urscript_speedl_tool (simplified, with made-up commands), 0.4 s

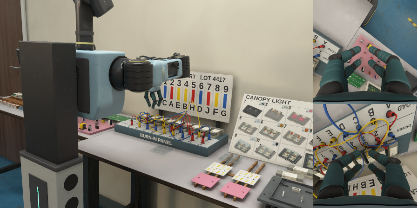R -1 330 1483, 13 98 18, -56 -8 83, 17, tips 19 -17 131, 19 16 131, -19 16 131, -19 -16 131. L -361 270 1507, 0 98 -22, -100 0 1, 16, tips 19 16 131, 19 -16 131, -19 -17 131, -19 16 131. Base. Camera 504, 1 22 98, 100 -3 0

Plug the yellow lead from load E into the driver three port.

right: speedl(in_tool([0.010, -0.248, -0.059, 0.05, 0.24, 0.14]), a=5)
right: rq_move(218)
right: set_thumb([0.000, 0.000, 0.000])
right: set_index([0.000, 0.000, 0.000])
right: set_middle([0.000, 0.000, 0.000])
right: set_ring([0.000, 0.000, 0.000])
left: speedl(in_tool([0.001, -0.001, 0.000, 0.00, 0.00, 0.00]), a=5)
left: rq_move(218)
left: set_thumb([0.000, 0.000, 0.000])
left: set_index([0.000, 0.000, 0.000])
left: set_middle([0.000, 0.000, 0.000])
left: set_ring([0.000, 0.000, 0.000])
set_base([0.000, 0.000, 0.000])
